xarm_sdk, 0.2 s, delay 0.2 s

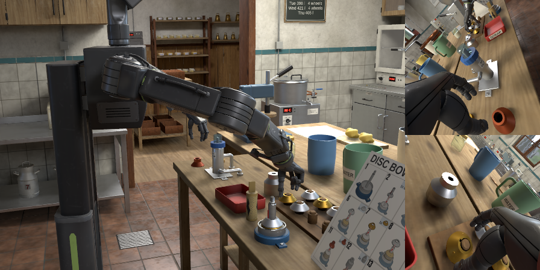R 559 -83 58, 0 0 -100, 76 65 0, 65, tips 12 1 105, 20 78 105, 5 78 105, -8 33 55, -18 33 50. L 320 423 121, 0 0 -100, -71 71 0, 44, tips 13 -11 105, 20 -68 106, 5 -68 105, -9 -34 56, -18 -33 50. Base. Camera 157 -1349 546, 10 97 -23, 99 -11 -2
right.set_servo_cartesian([558.9, -82.6, 58.4, -180.0, 0.1, 130.5])
right.set_gripper_position(682)
right.move_thumb(12.2, 1.0, 104.7)
right.move_index(19.9, 78.2, 105.4)
right.move_middle(5.3, 78.3, 105.1)
right.move_ring(-8.2, 33.3, 55.1)
right.move_little(-17.9, 33.2, 50.0)
left.set_servo_cartesian([320.2, 422.9, 121.4, -179.8, 0.1, -134.9])
left.set_gripper_position(466)
left.move_thumb(12.7, -11.1, 104.5)
left.move_index(19.6, -67.7, 105.5)
left.move_middle(5.2, -68.0, 105.2)
left.move_ring(-8.5, -34.1, 56.0)
left.move_little(-18.2, -32.7, 50.5)
base.move(0.0, 0.0, 0.0)

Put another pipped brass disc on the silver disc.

right.set_servo_cartesian([559.3, -83.4, 32.7, -179.9, 0.1, 130.5])
right.set_gripper_position(683)
right.move_index(19.9, 78.4, 105.4)
right.move_middle(5.3, 78.5, 105.1)
right.move_little(-17.8, 33.2, 50.1)
left.set_servo_cartesian([320.0, 422.6, 121.6, -179.8, 0.1, -134.9])
left.set_gripper_position(470)
left.move_thumb(12.8, -10.8, 104.5)
left.move_index(19.6, -67.9, 105.5)
left.move_middle(5.2, -68.4, 105.3)
left.move_ring(-8.6, -34.3, 55.9)
left.move_little(-17.9, -32.7, 50.8)
base.move(0.0, -0.3, 0.0)
